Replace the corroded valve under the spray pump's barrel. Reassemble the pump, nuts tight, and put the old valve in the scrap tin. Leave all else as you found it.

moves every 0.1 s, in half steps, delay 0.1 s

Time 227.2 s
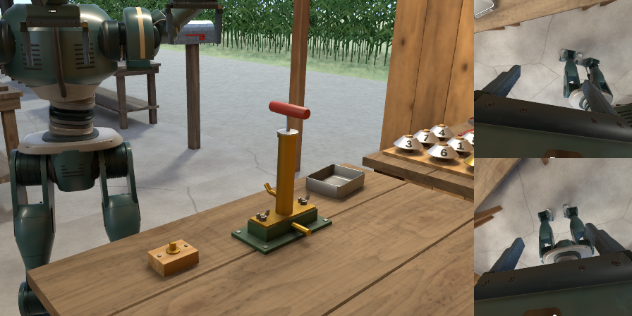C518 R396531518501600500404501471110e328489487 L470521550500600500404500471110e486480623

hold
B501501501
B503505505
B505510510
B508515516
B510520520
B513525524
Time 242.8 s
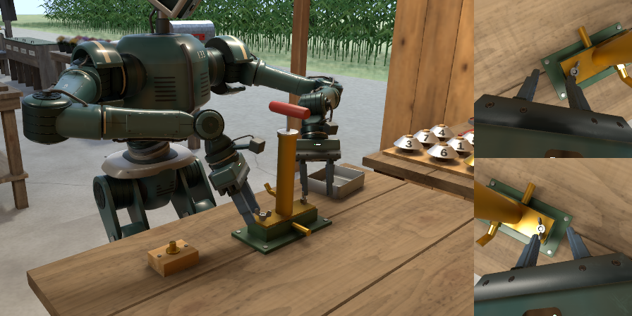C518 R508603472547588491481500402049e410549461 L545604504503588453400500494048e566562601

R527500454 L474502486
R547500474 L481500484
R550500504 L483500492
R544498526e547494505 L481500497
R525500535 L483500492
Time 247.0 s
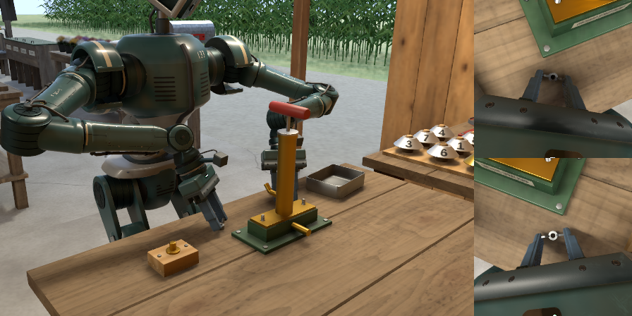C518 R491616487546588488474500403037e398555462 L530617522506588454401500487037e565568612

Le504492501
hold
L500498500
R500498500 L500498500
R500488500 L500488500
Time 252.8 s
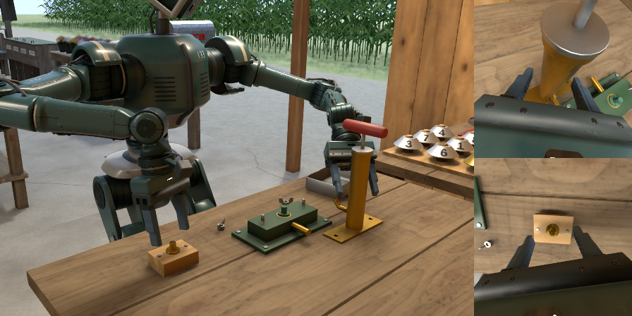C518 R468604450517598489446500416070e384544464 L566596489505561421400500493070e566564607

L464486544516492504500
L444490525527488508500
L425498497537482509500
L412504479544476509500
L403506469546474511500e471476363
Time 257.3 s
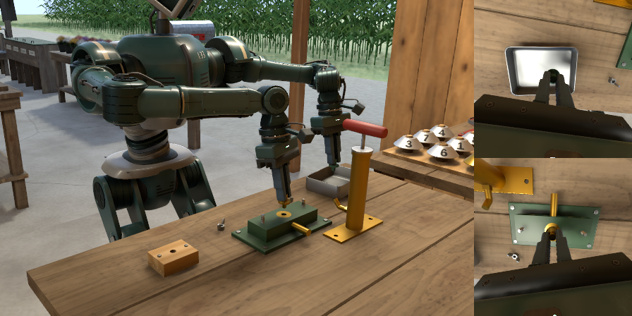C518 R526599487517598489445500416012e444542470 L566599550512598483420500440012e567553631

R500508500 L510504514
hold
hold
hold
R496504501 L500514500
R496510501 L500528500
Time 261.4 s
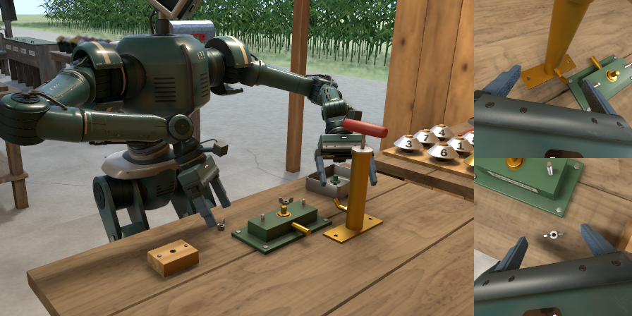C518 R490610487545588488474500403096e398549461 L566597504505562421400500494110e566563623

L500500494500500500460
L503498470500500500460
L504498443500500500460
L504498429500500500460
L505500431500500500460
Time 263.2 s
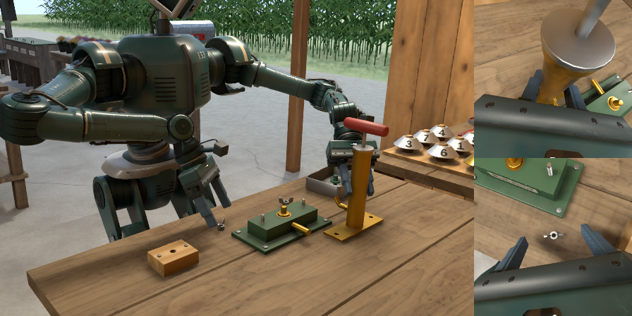C518 R491610487545588488474500403096e399549461 L567594486505563422400500493039e566563604

L456418499
L429432497
L408452497
L391474495
L389486495
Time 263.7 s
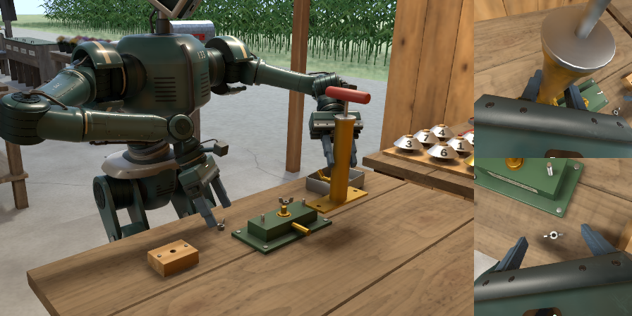C518 R491610487545588488474500403096e399549461 L553578486505562422400500493039e566558600

L392498497e487508458
L406502497e485508458
L430508499498502500500e485510467
L454512499e492512484
L478512502e494510491
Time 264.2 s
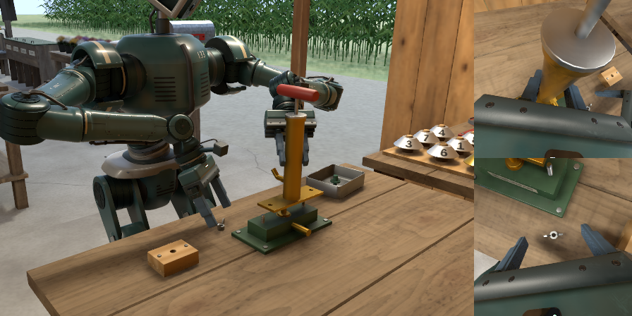C518 R490610487545588488474500403096e399549461 L528578484505562422400500493039e563561590

L492506502e498504499
L500500502e500500502
L500498502e500498500
Le500498500
hold
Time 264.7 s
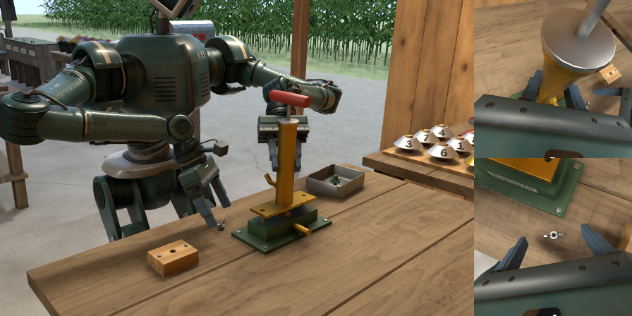C518 R490610487545588488474500403096e399549461 L526581483505562422400500494039e562562589

hold
hold
L499494502
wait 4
L500496502500498500500
L501498504
L500500502
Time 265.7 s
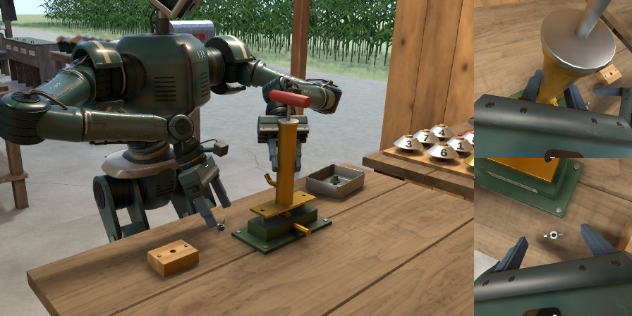C518 R490610487545588488474500403096e399549461 L526581484505562422400500493039e562562589

L500502502
L500504502
L499506502
L499506502
L499506502
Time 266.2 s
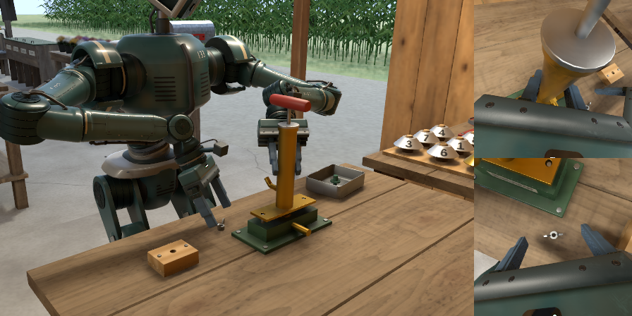C518 R490610487545588488474500403096e399549461 L526583484505562422400500493039e562563589

L499506502
L499508502
L500508502
L500506502
L500504502
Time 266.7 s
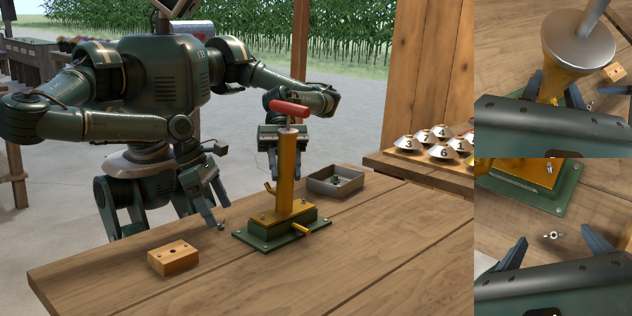C518 R490610487545588488474500403096e399549461 L526587484505562422400500493039e562565590

L499502502
hold
hold
L500496502
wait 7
L498502500500500500540
L498502500500498500540
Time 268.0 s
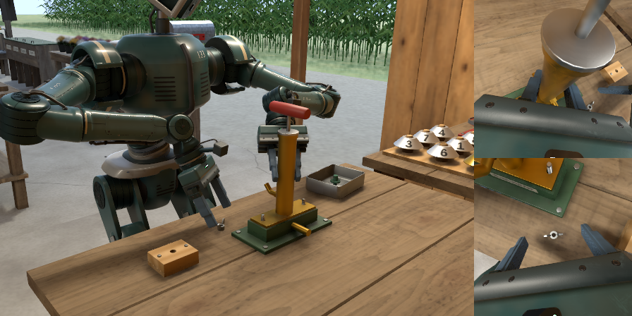C518 R490610487545588488474500403096e399549461 L526587484505562422400500493039e562565590

L498504500500498500540
L499504502500500500540
L499502511500502500537
L498500525
L498502548502500500500
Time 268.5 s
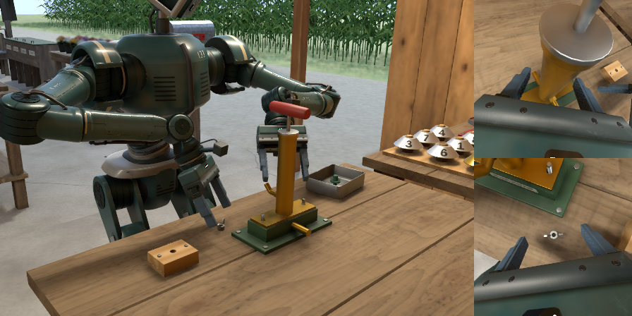C518 R490610487545588488474500403096e399549461 L526587485506562422400500493081e562566590

L499506568504500501500
L506516587513498501500
L510530595523496502500
L516546595533494502500
L520560594542494504500
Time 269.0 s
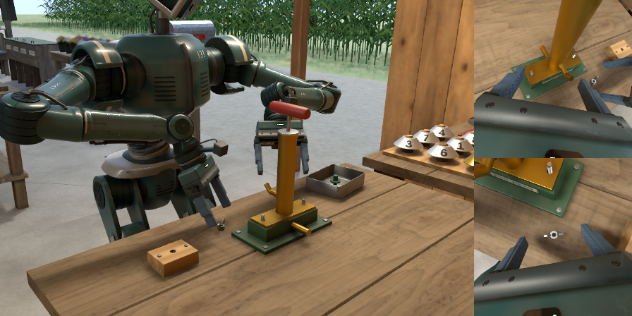C518 R490610487546588488474500403096e399549461 L526591505506570429400500491096e565565603

L520564579542494504500e508486531
L516564564536494503500e505492521
L513556542523496500500
L506550523513498501500
L502534510
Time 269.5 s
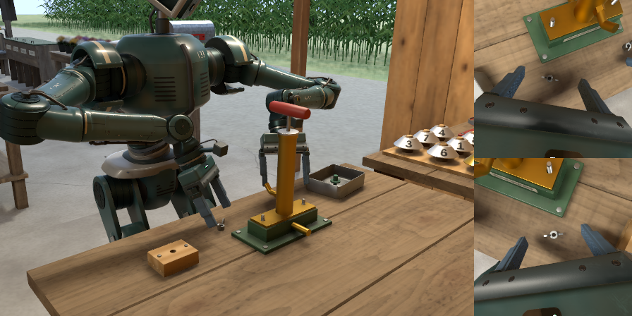C518 R490610487545588488474500403096e399549461 L530607522507587452401500487096e566563611

L500520502
L500510500
hold
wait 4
L501500498
hold
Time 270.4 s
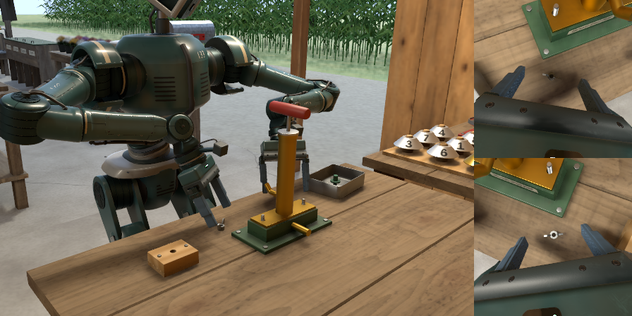C518 R490610487545588488474500403096e399549461 L530611522507588453401500486096e566566612

hold
hold
R500516500500508500460 L500514500500502500460
R500530500500514500460 L500530500502502500460
R500532500500514500460 L500532502502502500460
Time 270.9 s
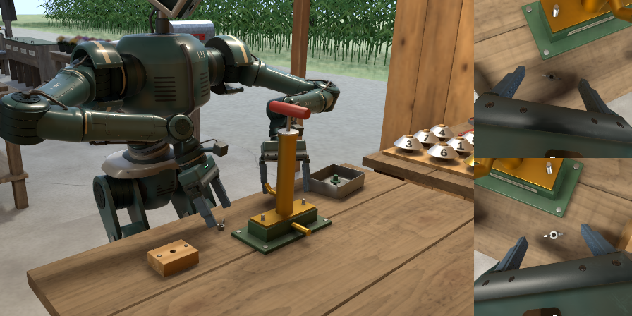C518 R490611487545588487472500404094e399550461 L530612522506588453401500487093e566566612

R502522500500510500460 L498524500500502502460
R500512500500506500460 L500512500500500500460
R500504500500502500467 L502504500500500500467
hold
hold
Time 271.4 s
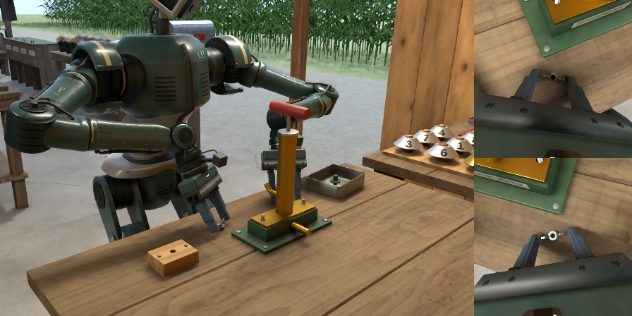C518 R491616487544588483465500406049e401553461 L530617522506588454401500488048e565568613

R500500500
L500498500
R500492500 L500492500
R502482500500500500496 L500482498
R507462496 L502462493
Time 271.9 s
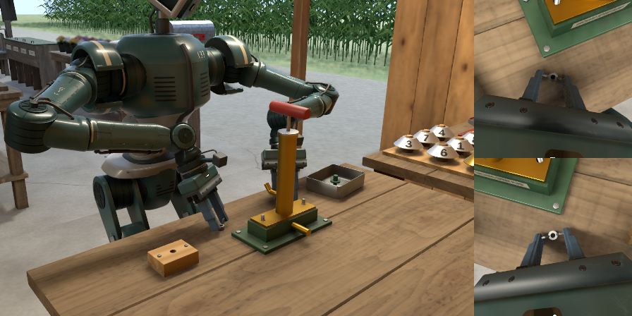C518 R490616487544588484465500406037e401553461 L531616522506588454401500488037e565568613

R516446492500498500500 L504446484
R535436483500492500500 L510438465500502500500
R553438474500488500500 L517438444500504500500
R570452466500486500500 L522450424500506500500
R581468461500484500500 L526468415500506500500e493478434
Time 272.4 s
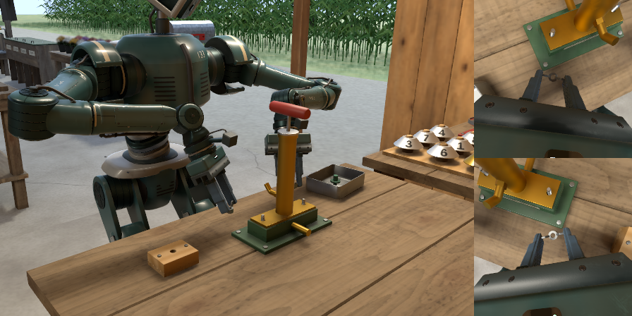C518 R497602484545588486470500405037e404546461 L533603515505588454401500489037e566563606

R571490463500486500500 L524490424500506498500
R557504471500488500500 L518504440
R531512484 L508512467
R515510494 L504510484
hold
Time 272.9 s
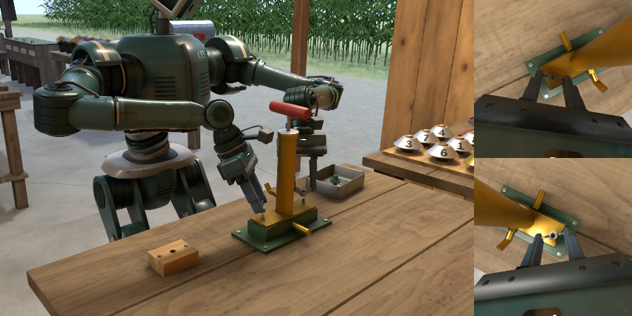C518 R513600477545589491480500402037e416545461 L538600499503588454400500493037e564560593

hold
hold
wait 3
R500502500 L500502500
R500504500 L500504500
R500508502 L500508500
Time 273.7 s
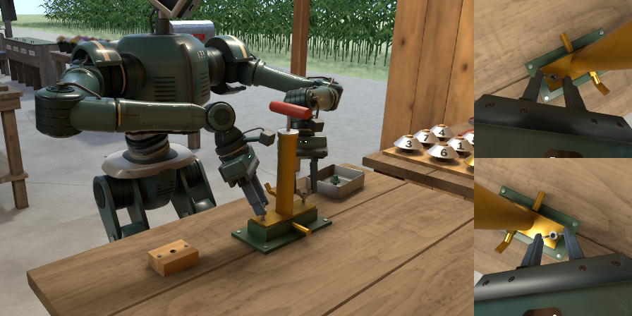C518 R513600476546589490480500402037e416546461 L538601498504588453400501493037e564561593

R500508502 L500508500
R500510500 L500510500
R500508500 L500508500
R500508500 L498508500
hold
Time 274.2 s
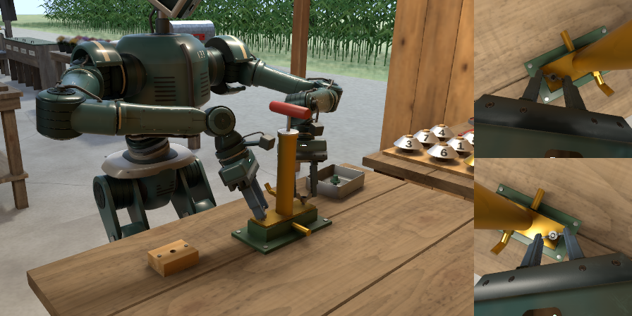C518 R514603477546589490480500402037e416547461 L538603498504588453400501493037e564562593

R500504500 L500502500
L500502500500502502500
hold
hold
R500502500500498500511 L498500500500500500511
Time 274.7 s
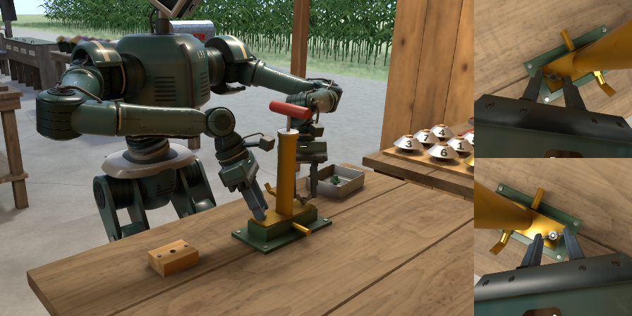C518 R513603477546588490480500402037e416547461 L538604498503588453400500494037e564562593

hold
L500500500
hold
R498498500 L500500502
R486500502 L500500516
R473500501 L505500530500498502500
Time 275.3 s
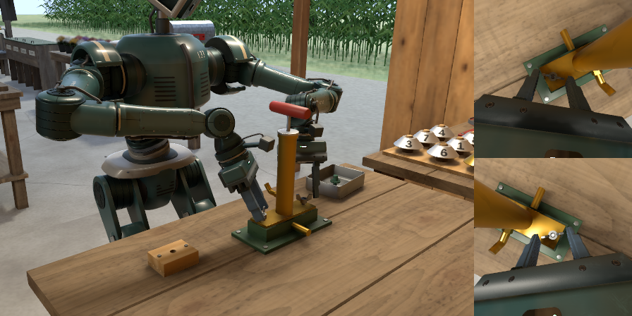C518 R513603477546588491481500402048e416547461 L538604499503588453400500494048e564562593

R476502494 L526500530
R488500486500498498500 L548500519
R503502487 L557502498
R515500494500500500500 L552502478
R532500496 L531500461
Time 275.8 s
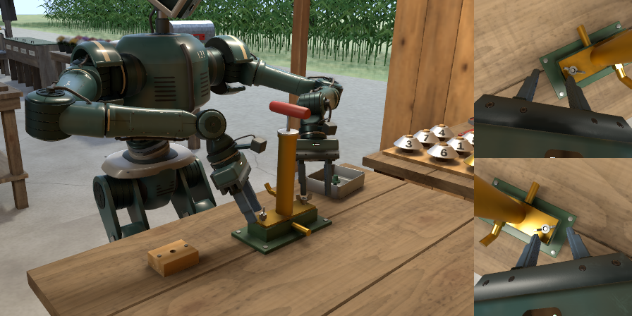C518 R510604475546588491482500402048e411547461 L547604503503588454400499493048e566562601

R545500489 L510500452
R542500471 L486498452
R526502456 L465500461
R496500452 L452500490e496496483
R473500457 L450500515e500500502
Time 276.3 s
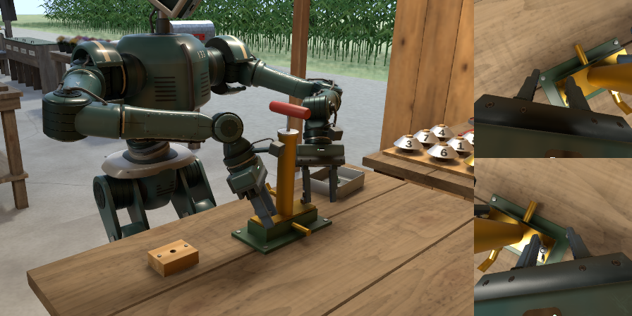C518 R518604469546588492482500402049e419548462 L546604493503589454400500493047e563562591

R454500473 L459500535e505504521
R443502496 L474504552e510506539
R453502526 L506504554e515498550
R474500544e481490499 L537500538
R504502548e510492499 L550502510
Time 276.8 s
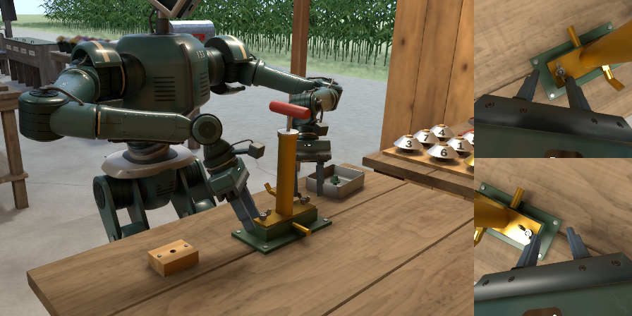C518 R508604468547588491481500402048e409547461 L542604502503588453400500493048e565562597

R527500543 L550502485500500500500
R545502530 L536502464
R552502503 L514500451
R544500470 L485500450
R525502454 L465500461
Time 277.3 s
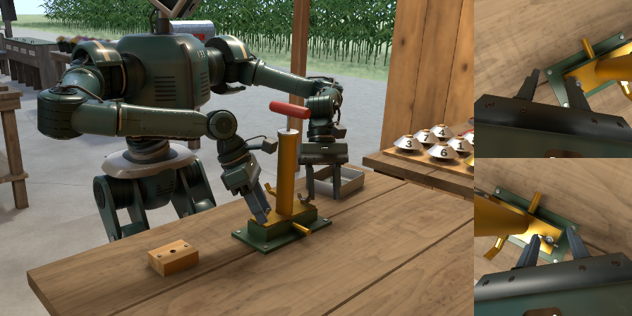C518 R516604474546588491481500402048e417547461 L550604496503588453400499493048e565561596

R498500451 L450500490
R473500459 L450500515
R454500473 L459500535
R443502494 L476504552
R452502523 L507506552
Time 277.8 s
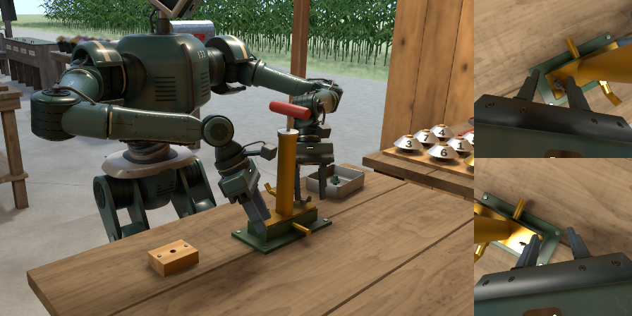C518 R512604465546588491481500402048e414547461 L540604497503588453400500493048e564562592

R476500543 L536502536
R504500548 L548502510
R525502543 L548502486
R545502530 L538500463
R554500503 L516498450e491494457
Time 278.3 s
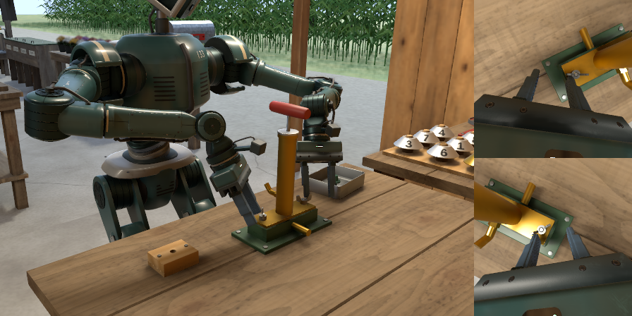C518 R510604474546588490481499402048e411547461 L549605501503588453400500493048e565562600

R544498470 L485500450e488496452
R525500454 L463500462e487500456
R495500450 L452500490e493502479
R473500457 L452500514
R453500471 L459500533
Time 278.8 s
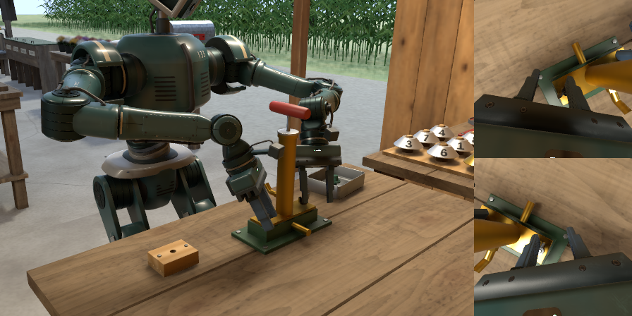C518 R517604467546588492482500402049e418548461 L545604494504588453400500493047e563562591

R445502494 L474504552
R453504525 L505504552
R475502546 L537500538
R505502550 L548502510
R527502543 L548502486
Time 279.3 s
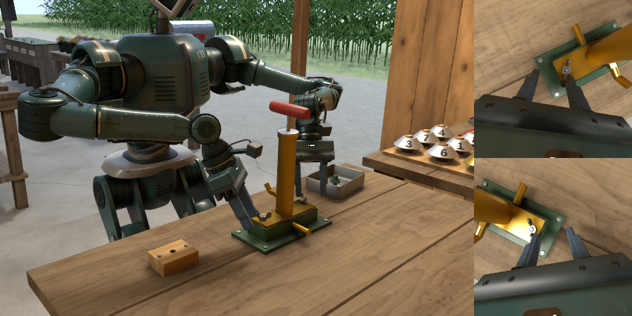C518 R507604470547588490481499402048e408547461 L544605503503588453400499493049e565562600

R546502527 L536502464
R552500501 L514500449
R544498470 L485500450
R525500454 L465500461
R498500451 L452500490
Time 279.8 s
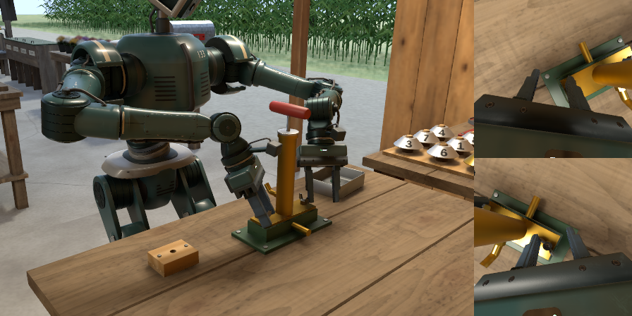C518 R518604471546588491481500402049e418548462 L548605494503588453400499493048e564562594

R473500457 L450500515e500500498
R453502471 L459500535e508498523
R445504494 L476504552e512498538
R453504525 L507506552
R474500544e481492499 L536502536
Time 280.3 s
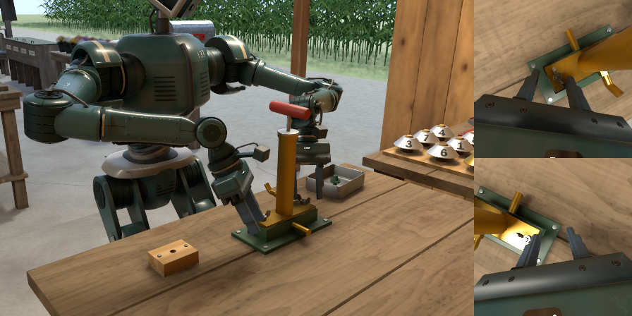C518 R509605465547588491481500402048e411548461 L540605500503588453400500493048e564562595

R502502549 L550502510
R525500543 L548502488
R532500527 L534500473
R530500505 L513498470
R524496490 L496496470
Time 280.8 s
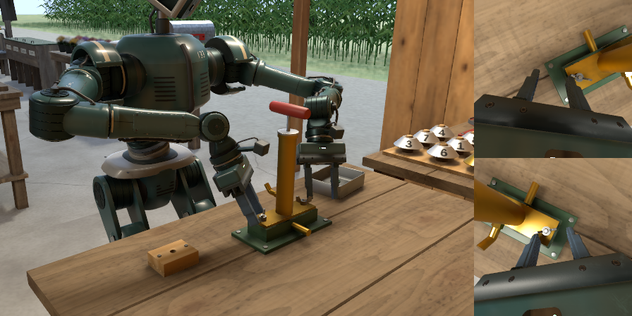C518 R511605475545589491481499402048e413547461 L549605501502589454400499493048e565562599

R527494485 L496496468
R527494485 L496496468
R525494485 L495494470
hold
hold
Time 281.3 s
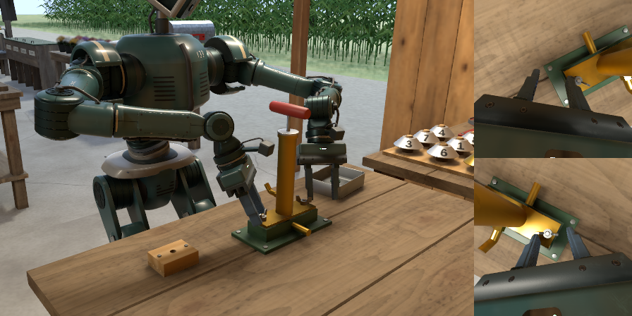C518 R512605475543590492483500401049e415547461 L549605499503590456400500495047e565561596

hold
R515494492 L498496484
R505496497 L499496494
R500496500 L498496500
R496494501 L499494502
R496486501 L499482502
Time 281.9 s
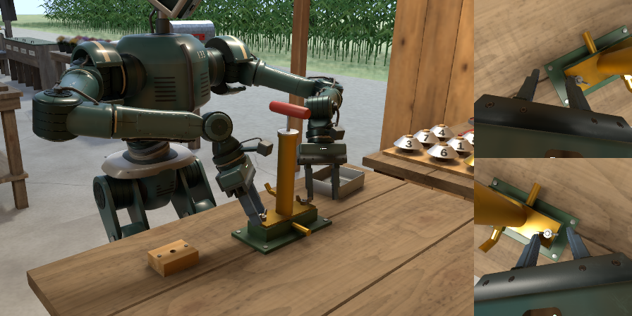C518 R512605475545589492482500402048e414547461 L549605500502589455400500495048e565561598

R494474501 L499468502
R482450503 L500446515
R466432503 L503432534
R441422503 L505422559e517458549
R423422505 L506422579
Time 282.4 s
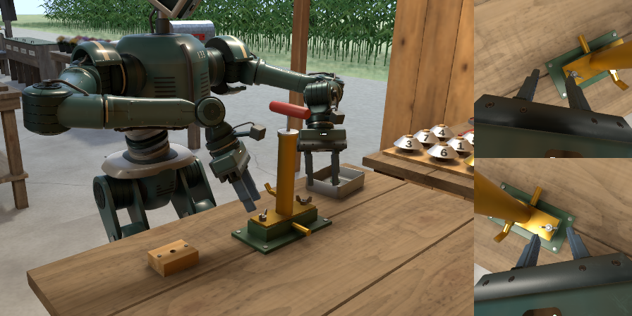C518 R508595476546588491481500402048e409543460 L550595504503588453400500493048e567558601

R415428507 L505428585
R421440508 L506442579
R442460507 L505460559
R464476503e467488508 L503476536
R484488500e483488504 L502490516
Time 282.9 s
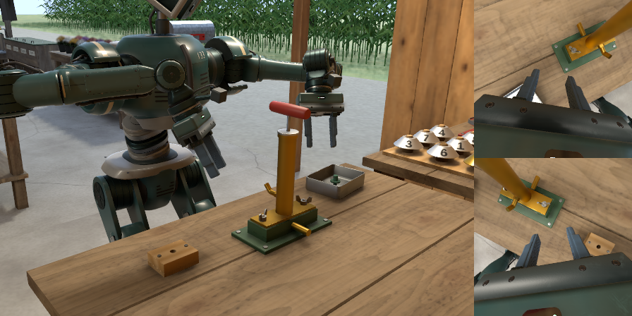C518 R489579477547588491481499402048e391537462 L551579523503588453400500493048e569549618

hold
hold
L500500500
hold
hold
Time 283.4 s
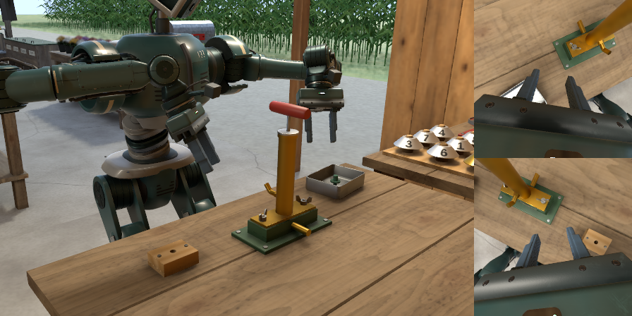C518 R486577477546588491481500402048e388536463 L551577525503588453400500493048e569548620

hold
hold
hold
hold
hold
